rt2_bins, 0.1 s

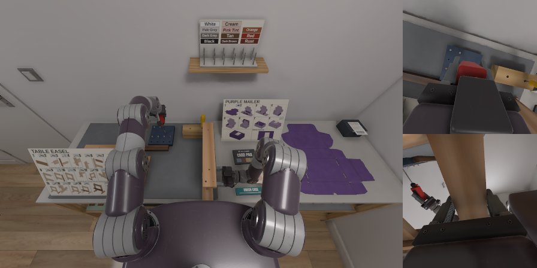R 324 -47 140, 2 100 -1, -100 2 0, 70. L 715 244 205, 48 5 -88, 8 -100 -1, 46. Base. Head -1 53. Camera 18 -2 922, 60 -1 -80, -2 -100 0

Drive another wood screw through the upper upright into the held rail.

0 128 128 128 128 128 128 94 128 128 128 128 128 128 156 128 128 128 128 128
